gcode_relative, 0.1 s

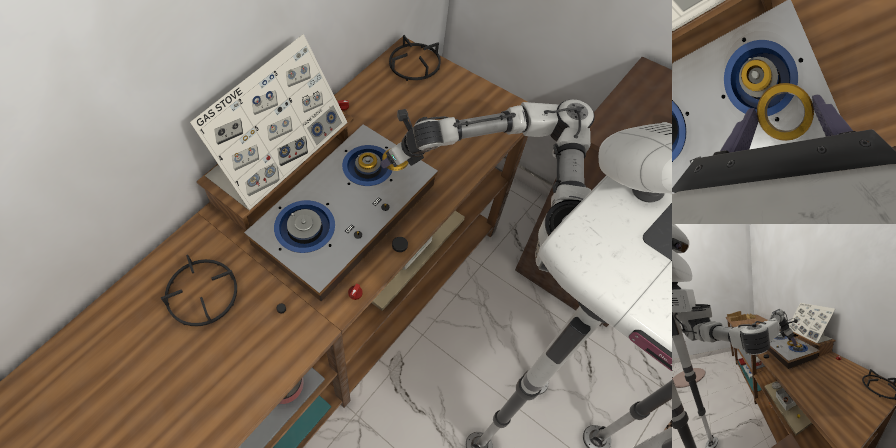R 772 -29 963, 50 -6 -86, -12 -99 0, 76. Base. Camera 89 754 2263, 42 -33 -85, -69 -72 -6

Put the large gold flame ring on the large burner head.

G91 G1 X4.9 Y27.0 Z0.9 A0.0 B0.1 C2.5 S66.2
